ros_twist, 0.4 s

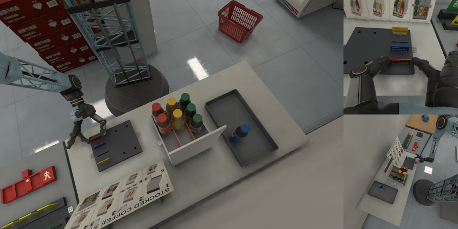R 582 -177 47, 81 13 -57, 17 -99 2, 58, tips 0 -42 176, 30 121 160, 0 39 178, -30 124 157. Base. Camera 913 183 902, -38 5 -93, 24 97 -4

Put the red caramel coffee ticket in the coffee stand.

twist: {linear: {x: 0.000, y: 0.000, z: 0.000}, angular: {x: 0.00, y: 0.00, z: 0.00}}
gripper: {position: 0.039}
thumb: {thumb_x: 0.000, thumb_y: 0.010, thumb_z: -0.002}
index: {index_x: 0.000, index_y: -0.020, index_z: 0.017}
middle: {middle_x: 0.000, middle_y: -0.022, middle_z: -0.005}
ring: {ring_x: 0.000, ring_y: -0.017, ring_z: 0.015}
cmd_vel: {linear: {x: 0.000, y: 0.000}, angular: {z: 0.000}}
